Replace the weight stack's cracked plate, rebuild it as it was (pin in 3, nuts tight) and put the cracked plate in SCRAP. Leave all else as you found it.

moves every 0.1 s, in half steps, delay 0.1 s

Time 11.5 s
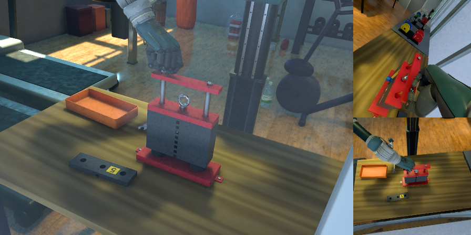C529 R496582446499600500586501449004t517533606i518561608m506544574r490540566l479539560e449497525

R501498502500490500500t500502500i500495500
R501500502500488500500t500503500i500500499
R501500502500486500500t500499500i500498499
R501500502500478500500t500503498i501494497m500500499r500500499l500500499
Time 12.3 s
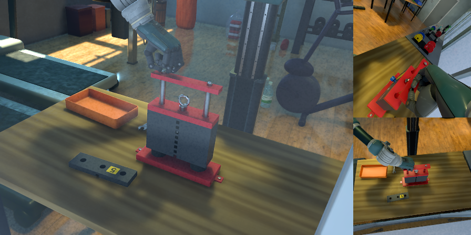C529 R497582446499600499598501480001t517534606i518558609m506544572r490540564l479539557e450501519

R502502503500394500500m500500497r500500497l500500498
R502502503500386500500m500500497r500500497l500500498e546506412
R502502503501384502500
R502502503501384502500t502511494m500500497r500501497l500501498
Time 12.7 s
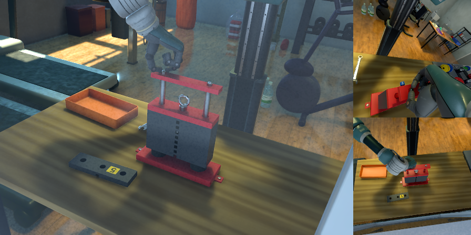C529 R497582447500600499586501552002t517534606i518558609m506544568r490540560l479540555e457503503

R502502503501386502500
R500502504501386502500m500500497l500501498e544486449
R500502504499384503500r499501498
R500502504499384503500
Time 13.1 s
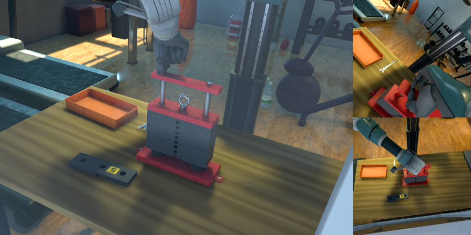C529 R497582447500600499518501598002t517534606i518557609m506544565r490541558l479541552e467502490

R500502504501386502500m500501498l500501499
R499502503501386502500m500501499r500502499e516472488
R499502503501384502500
R499502503498384501500
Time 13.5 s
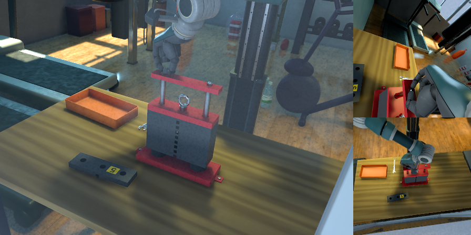C529 R497581447500600500439500579002t517534606i518557609m506545563r490542556l478542551e471496486

R499504503500386500500
R499504503500386500500e480462532
R499504503500384500500e464476548
R501504502500384500500e444506568
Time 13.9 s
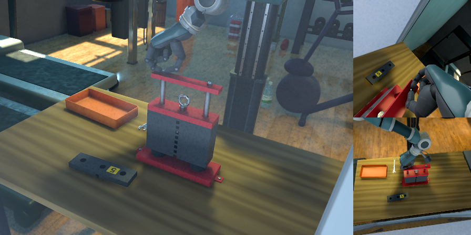C529 R496581447500600500400500507002t518534607i519557609m506545563r490543556l478542551e469489490

R502504503500384500500e430526591
R502504503500384500500e429534608
R502504503500384500500e435536621
R504504502499384498500
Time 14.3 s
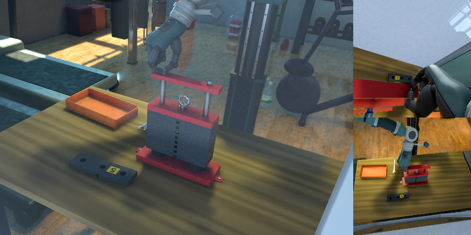C529 R496581447499600501429500430002t518534607i519557608m506545563r490543556l478542551e456492508

R504504502499392498500
R504502502497432499500
R503502505497474499500
hold
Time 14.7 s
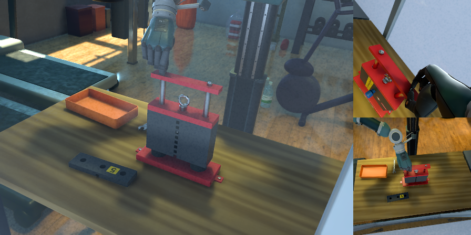C529 R496581446498600500492500400002t519534607i519557608m506545563r490543556l478542551e449492525

hold
R503504505501504497500t500509495i502491495
R504504507501510497500t500503499i501497499e498514501
R504504507500526500500t500499500i500501500e494536501
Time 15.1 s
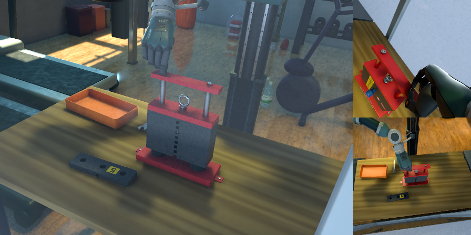C529 R496581446498600500493500400002t519534606i519557608m506545563r490543556l478542551e449492526

R504504507500546500500t500498500e496550490
R504504507501576497500t500497500i499502500
R508500505501602497500t500496500i499502500
R508500502500616500500t500494501i499507499m500500502r500499501l500499501
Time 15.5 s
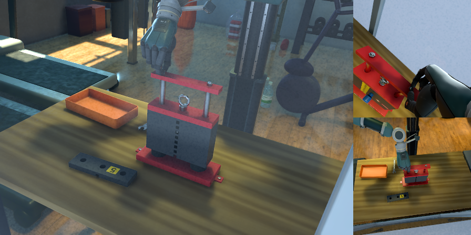C529 R496582447499600500461500408005t518532606i519560609m506545563r490543556l478542551e449500522

R507500500498618501500t499496500i499507499m500499506r500499502l500500503
R506498501498618501500t499499500i499505499r500498506l500499504e550518407
R504498502500620500500i500501500m500500506r500499504l501497504
R506498501501620502500i500499500m500500506r500499507l501498505
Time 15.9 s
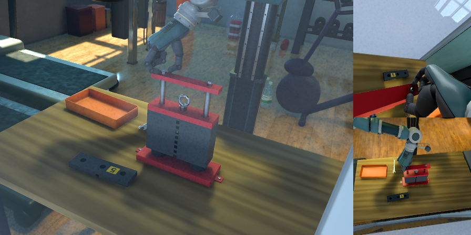C529 R496582447500600500405500469013t518527607i517567608m506544568r490542558l478541554e458506502

R506500501500618500500r500499505
R506498501500618500500r500499503
R506498501500618500500r500500502l500500502
R504500500500618500500r500500501e525434465
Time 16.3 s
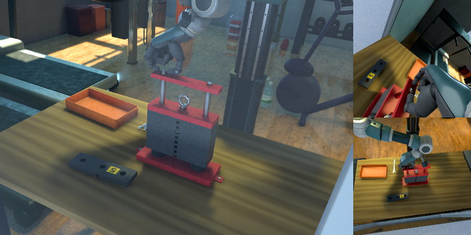C529 R497582447500600500415500553012t518528606i517566608m506544573r490540565l479539558e465514492

R503500498500616500500m500500501
R500492496498618501500
R502500503499618498500
R498498501500618500500e474484530
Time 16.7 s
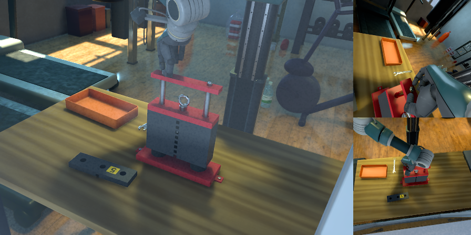C529 R498582447500600500485500599011t518528606i517566608m507544574r490540566l478539560e468508489

R500500500500616500500
R503498498498616501500
R503500501497618499500
R501498502497618499500
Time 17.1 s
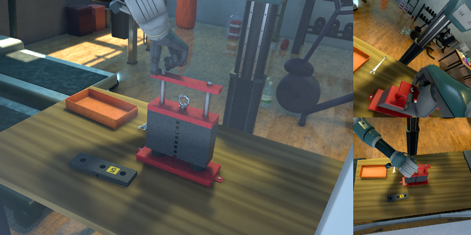C529 R497582447499600500566500575011t518528606i517566608m507544574r490540566l478539560e461507498

R501498502498618501500
R503498501498618501500
R503500501497614499500
R503500501497600499500
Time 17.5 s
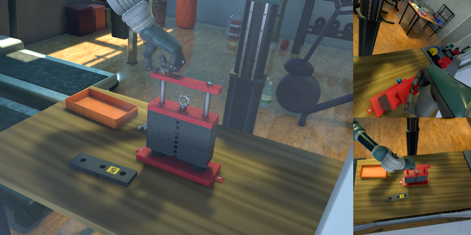C529 R497582447498600501600502498011t518528606i517566608m507544574r490540566l478539560e451507517

R503498501497584499500
R504498502498574501500
R504498502498548501500
R506498501
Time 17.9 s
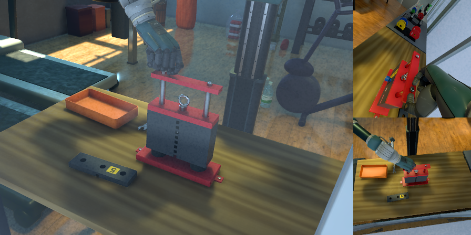C529 R496582447499600501578501437011t518528606i517566608m507544574r490540566l478539560e447502529

hold
hold
R503498501500498500500t500502500i500498500
R504498502500496500500t500505500i501495500
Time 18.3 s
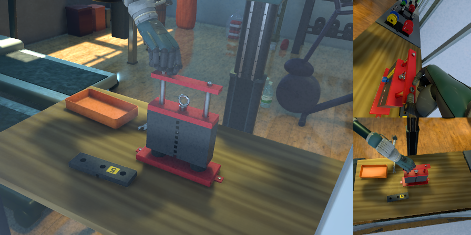C529 R496582446499600500573501431011t518528606i517566608m507544574r490540566l478539560e447501530

R504500502500494500500
R504500502500492500500i501495500
R503500501500490500500i500495500
R503498501500490500500t500501500i500495500
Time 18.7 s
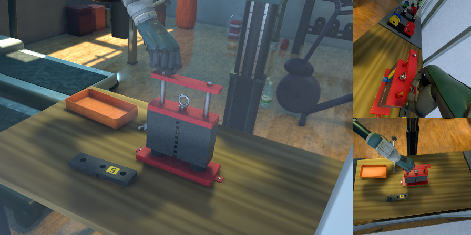C529 R496582447499600500575501434004t518533607i518561608m507544574r490540566l478539560e447501530

R504498502500488500500t500502500i500501500
R503500501500486500500t500503500
R503500501500478500500t500503500
R504500502500468500500t500501499i500496499m500500499l501500499
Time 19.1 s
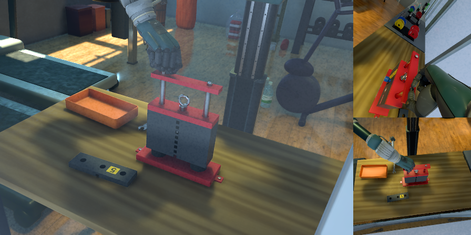C529 R496582447499600500581501441002t518535607i518560608m507544574r490540566l478539560e447503529

R503500501498448501500t501502498i501494498m500500497r500500498l501500498
R504500500499428503500t500502498r500500497l501500497
R503500501501406502500i501494498m500500497r500500497
R504500502501388502500t500504498m500500497r500500497l500500497
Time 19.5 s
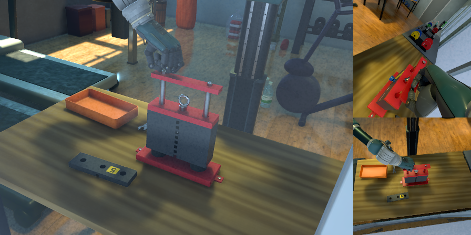C529 R497582446499600500597501474002t518535606i519559608m507544572r490540564l479539558e449506523

R504500502500382500500t501505497i501494497m500500497r500500497
R502500503500380500500t501506497i501493497m500500497r500500497l500500498e548500406
R502500503501380502500t501507497m500500497r500500497l500501498
R502500503501380502500t501508496i501492496m500500497
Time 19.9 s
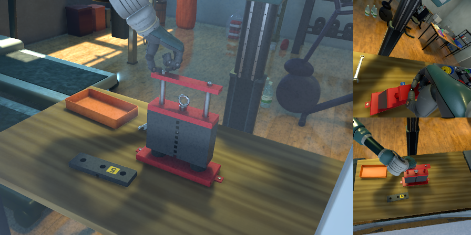C529 R497582447500600499584501555002t517534606i519558608m507544568r490540561l479539555e457509504

R502502503501380502500m500500497r500501498l501501498
R502502503499380503500
R502502503499380503500m500501498r500501498l500501498
R502502503499380503500e534450464
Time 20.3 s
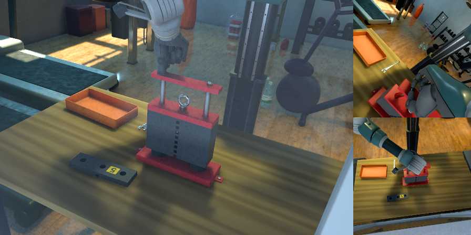C529 R497582447500600499500501600002t518534606i518558608m507544565r490541558l479541552e467506489

R502502503501380502500
R502502503501378502500m500500499r499501499l500501499
R500502504500380500500e499468506
R500502504500380500500
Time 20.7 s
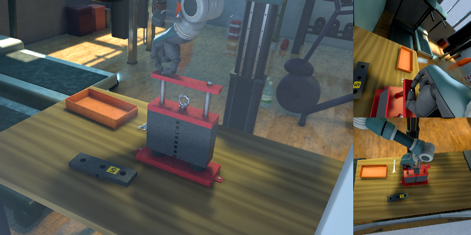C529 R497582447500600500430500571002t518534606i518558608m507545563r490541557l478542551e470498487

R499502503500380500500e477476531
R501502502500380500500
R502502503500380500500
R502504503500380500500e442500581
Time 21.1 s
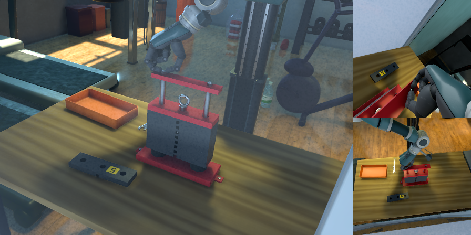C529 R496581447500600501400500491002t518534606i518558608m507545563r490542556l478542551e466491493

R504504502499378498500e429522608
R502502503499378498500e433528622
R502502503499380498500
R505502504499388498500
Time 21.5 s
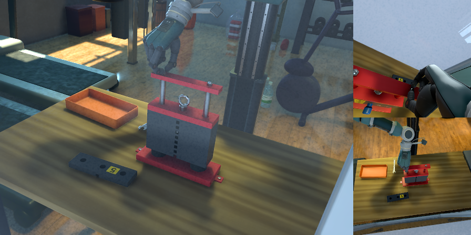C529 R496581447499600501444500417002t518534606i518558607m507545563r490542556l478542551e453493513

R505502504497428499500
R505502504497472499500
hold
hold
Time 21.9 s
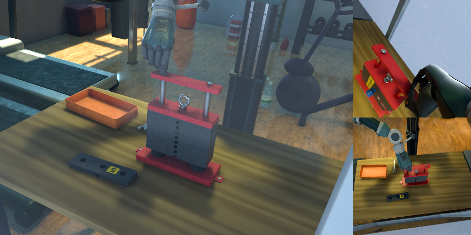C529 R496581447498600500494500400002t518534606i518558607m507545563r490542556l478542551e450491524

R503502505501504497500t500506497i501494497r500501500
R503502505501510497500t500502499i501498499e498516504
R503502505499526498500t500499500i500501500r500499500e495538503
R503502505499546498500t500498500r500499500e496550493
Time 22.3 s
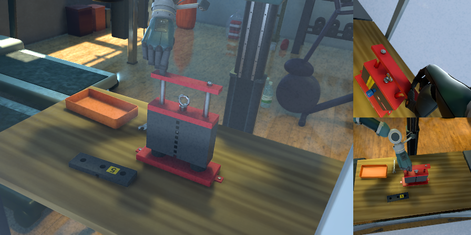C529 R496581447498600501491500400002t518534606i518558607m507545563r490542556l478542551e449492525

R503502505500576500500t500497500i499502500
R505502504500602500500t500497500i499502500
R506500501500616500500t500495500i499505500m500500502r500500501l500499501
R506500501500620500500i499506500m500499506r500499504e548518399
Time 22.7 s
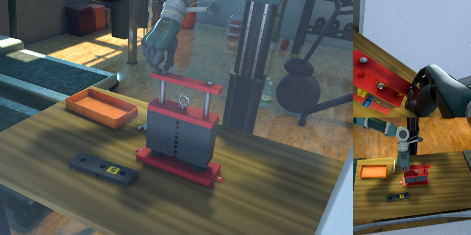C529 R496582447499600501443500418006t518532606i518561608m507545563r490541556l478542551e451500516

R506498501498620501500i499504500l501498505
R506498501498618501500t499500500i500501500m500500506r500499507l500499503
R505500504500618500500m500500506l501499506
R504498502500620500500r500500504
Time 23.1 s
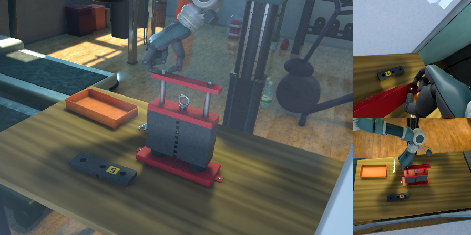C529 R497582447500600500401500490012t518528606i517566608m507544569r490540561l478540554e461506498

R504498500500618500500r500500502l501499504
R504500500500618500500
R504500500500618500500r500500501
R504498500500616500500e514432477
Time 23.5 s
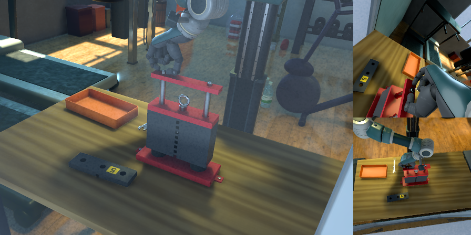C529 R497582447500600500429500570011t517529606i517566608m507544574r490540565l479539559e466515491

R504498500500616500500
R501492497498620501500
R501502502499618498500
R498500501500618500500e468478536
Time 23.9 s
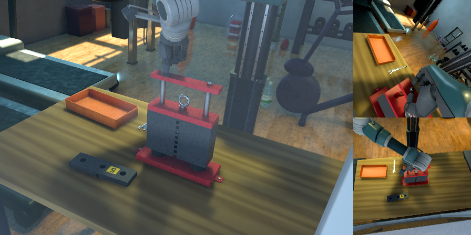C529 R498582447500600500507500600011t517529606i518566608m507544574r490540566l479539559e466509491

R500500500500618500500
R502496499498618501500
R503500501497616499500
R501500502497616499500
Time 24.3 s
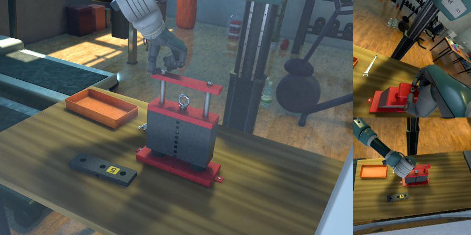C529 R497582447499600501581501559011t517529606i518566608m507544574r490540566l479539559e458506502

R501500502497618499500
R501498502498616501500
R504498502498600501500
R504498502497584499500
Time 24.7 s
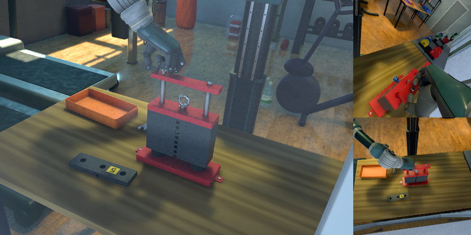C529 R496582447499600501597502477011t517529606i518566608m507544574r490540566l479539559e449505521

R504500502497574499500
R504498502498548501500
R506498501
hold
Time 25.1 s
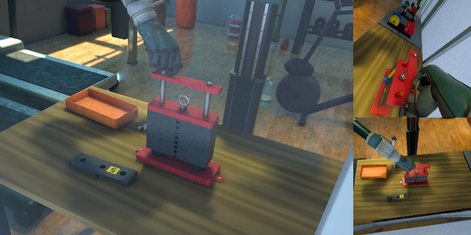C529 R496582447499600500573501432011t517529606i518566608m507544574r490540566l479539559e447499529

R503500501500500500500
Rt500502500i500498500
R502500503500498500500t500505500i500495500
R504500502500496500500
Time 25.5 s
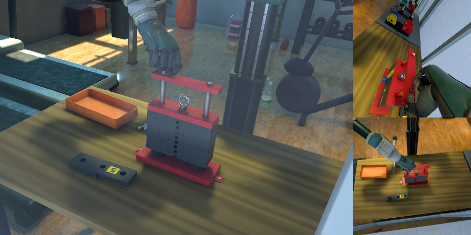C529 R496582446499600500572501431010t517529606i518565608m507544574r490540566l479539559e447498529

R504500502500494500500i500495500
R503498501500492500500i500495500
R503498501500490500500t500501500i500495500
R504498502500490500500t500502500i500500499
